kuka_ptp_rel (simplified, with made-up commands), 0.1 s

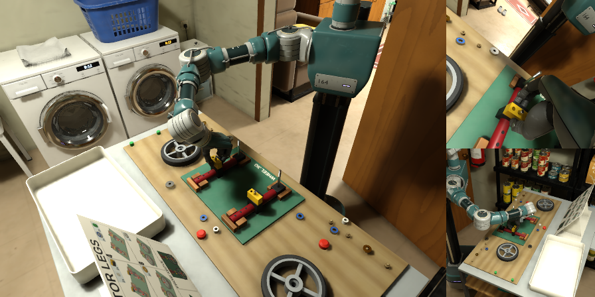R joints 82 52 -87 83 116 -107 -123, 468 -253 78, 0 0 -100, -92 39 0, 25, tips 15 25 124, 23 66 125, 6 65 125, -10 43 56, -22 42 51. Torso joints 683. Base. Camera 1060 118 703, -67 -39 -64, -47 88 -5

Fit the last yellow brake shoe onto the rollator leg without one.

PTP_REL {A1 0.80, A2 0.13, A3 0.57, A4 0.26, A5 0.58, A6 -1.05, A7 0.74}
GRIP(32.9)
SET_thumb({thumb_x 0.0, thumb_y -3.5, thumb_z 0.0})
SET_index({index_x -0.1, index_y 4.8, index_z 0.3})
SET_middle({middle_x 0.0, middle_y 6.0, middle_z 0.2})
SET_ring({ring_x 0.1, ring_y -1.2, ring_z 1.2})
SET_little({little_x -0.4, little_y -1.1, little_z 0.9})
